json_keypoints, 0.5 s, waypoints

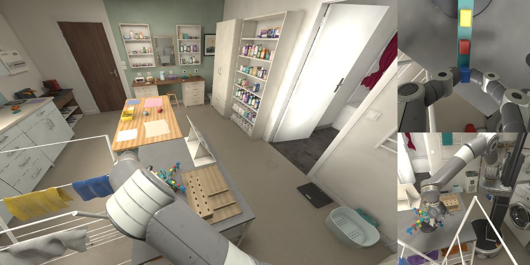R 389 525 1001, 1 -9 -100, -35 -93 8, 7, tips 0 -15 175, 30 95 176, 0 15 177, -30 102 174. Base. Camera 27 170 1738, 80 12 -58, 14 -99 0
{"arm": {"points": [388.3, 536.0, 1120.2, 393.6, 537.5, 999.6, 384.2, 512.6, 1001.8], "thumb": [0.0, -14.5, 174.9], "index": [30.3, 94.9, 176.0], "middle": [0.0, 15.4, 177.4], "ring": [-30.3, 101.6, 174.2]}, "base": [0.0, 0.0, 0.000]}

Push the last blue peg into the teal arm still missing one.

{"arm": {"points": [388.6, 534.8, 1104.8, 393.0, 533.9, 984.5, 386.1, 515.1, 986.0], "thumb": [0.0, -15.6, 175.0], "index": [30.3, 94.8, 176.0], "middle": [0.0, 16.5, 177.5], "ring": [-30.3, 103.6, 173.2]}}
